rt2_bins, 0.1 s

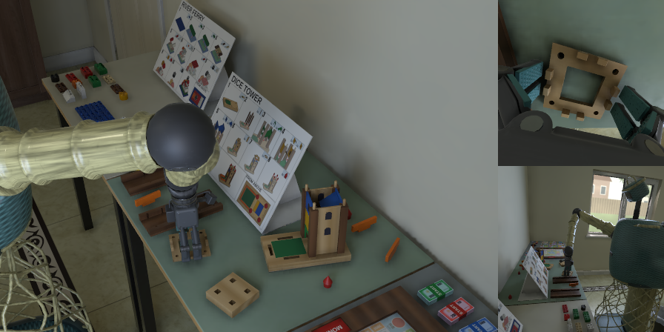R 535 -200 10, 0 0 -100, -19 -98 0, 112. Base. Camera 217 -1400 1140, 31 75 -58, 92 -39 -2

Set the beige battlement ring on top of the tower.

0 128 128 128 128 128 130 91 128 128 128
